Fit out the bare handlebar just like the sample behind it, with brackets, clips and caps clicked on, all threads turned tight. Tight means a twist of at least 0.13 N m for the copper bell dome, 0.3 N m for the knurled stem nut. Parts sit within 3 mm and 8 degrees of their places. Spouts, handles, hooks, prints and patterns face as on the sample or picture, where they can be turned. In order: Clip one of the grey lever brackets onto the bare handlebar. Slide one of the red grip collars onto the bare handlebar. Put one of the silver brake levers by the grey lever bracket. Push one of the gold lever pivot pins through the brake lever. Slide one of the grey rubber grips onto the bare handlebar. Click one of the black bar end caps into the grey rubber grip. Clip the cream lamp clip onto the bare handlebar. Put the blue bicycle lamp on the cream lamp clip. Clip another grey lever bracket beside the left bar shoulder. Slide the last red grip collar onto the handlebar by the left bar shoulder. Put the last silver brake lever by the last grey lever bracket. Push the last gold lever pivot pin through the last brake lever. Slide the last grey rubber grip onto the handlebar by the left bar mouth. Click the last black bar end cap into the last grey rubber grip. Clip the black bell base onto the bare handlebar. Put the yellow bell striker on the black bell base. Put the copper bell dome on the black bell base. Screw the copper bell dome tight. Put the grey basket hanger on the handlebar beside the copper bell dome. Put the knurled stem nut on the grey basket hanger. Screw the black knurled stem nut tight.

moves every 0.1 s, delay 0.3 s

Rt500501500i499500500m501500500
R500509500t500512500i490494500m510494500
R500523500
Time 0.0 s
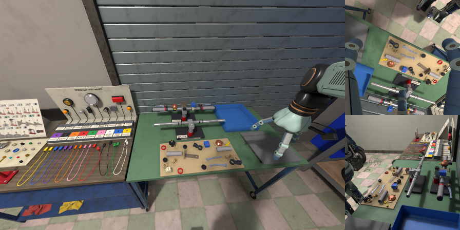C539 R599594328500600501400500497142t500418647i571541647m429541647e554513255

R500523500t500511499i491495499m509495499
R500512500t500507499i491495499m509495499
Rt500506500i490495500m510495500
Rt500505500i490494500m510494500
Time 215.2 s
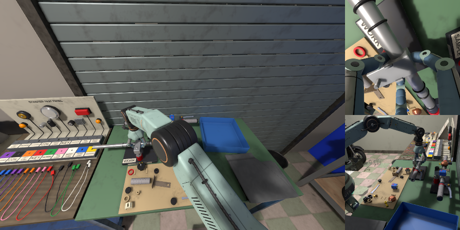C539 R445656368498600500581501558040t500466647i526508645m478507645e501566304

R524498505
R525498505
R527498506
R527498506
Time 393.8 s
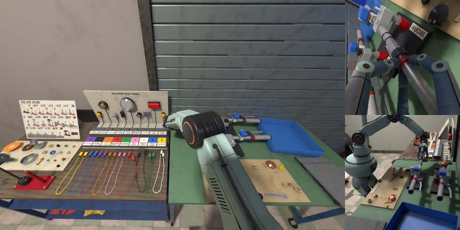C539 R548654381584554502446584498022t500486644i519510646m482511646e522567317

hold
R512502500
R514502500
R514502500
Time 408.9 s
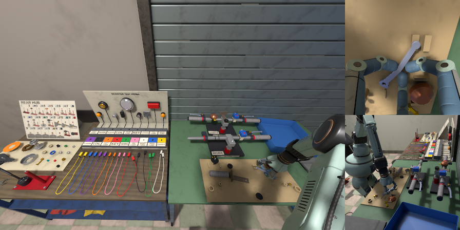C539 R641682336489599505546501589015t500482632i512508632m488507632e603555296

R496502502
R493504503
hold
R499501501
hold
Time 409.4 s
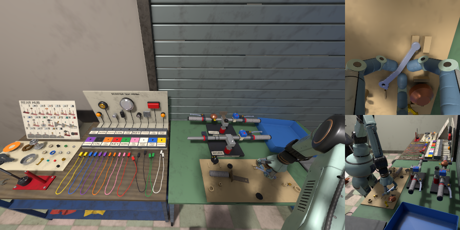C539 R640682337489599505546501589019t500482632i515508632m485508632e602555297

hold
Rt500505500i496498500m504498500
hold
Rt500505500
Rt500500499i500499500m501500500
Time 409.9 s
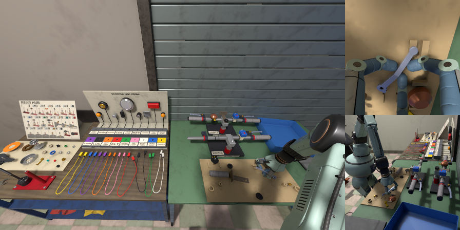C539 R639683337489599505546501589019t500482632i515509632m485508632e602556297

Rt500502498i498498498m503498498
Rt500504497i495496496m505496496
R499499500t500505497
R500496500t500505497m505496496
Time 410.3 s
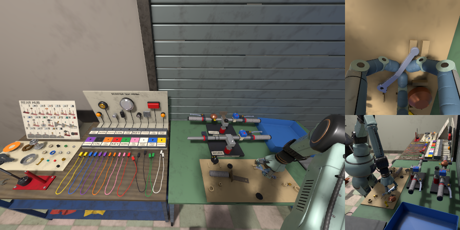C539 R639683337489599505546501589013t500486633i512508633m487508633e602556297

R500491500i497497498m503496498
R500486500
R500485500
R500490500i497497498m504497498
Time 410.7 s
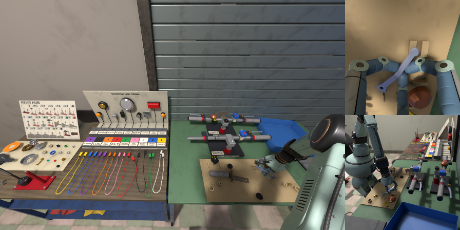C539 R639682337489599505546501589009t500486632i510506631m490507631e602555297

hold
hold
R500498501
R497482502
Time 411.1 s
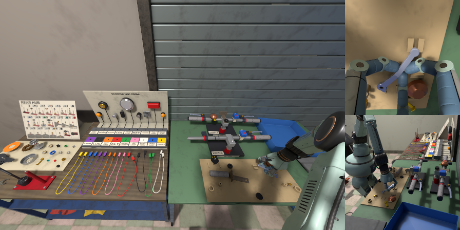C539 R639677337489599505546501589009t500486632i509507631m490506631e600552295

R490467504
R473466512501498499500
R456473520501496498500
R447478524501495498500
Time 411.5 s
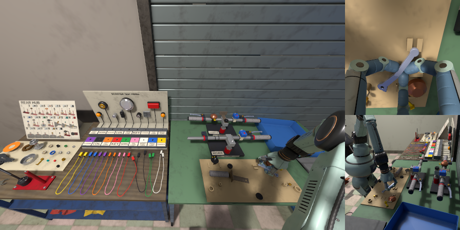C539 R639674338489599505546501589008t500486632i509506630m492507631e599550294

R446482524501494498500m501496497
R446483524501494498500
R446484525501494498500
R446484525501493497500m502497498
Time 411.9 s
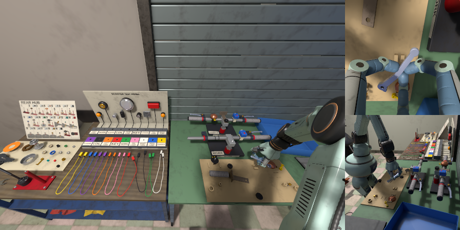C539 R622661345491599506542499591008t500486632i509506630m492507631e586539293

R445483525501493497500
R444483525501493497500
R446484525501492497500
R446486528501492498500
